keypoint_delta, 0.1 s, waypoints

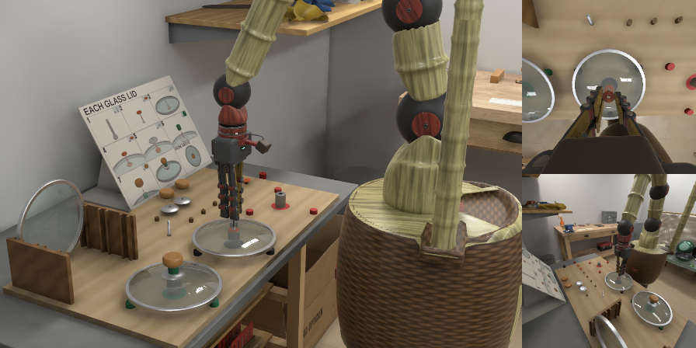R -59 663 1472, 0 100 0, 46 0 89, 23. Base. Camera 772, 0 37 93, 100 -1 0

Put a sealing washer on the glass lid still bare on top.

R501504499502501506497501498 B500500500
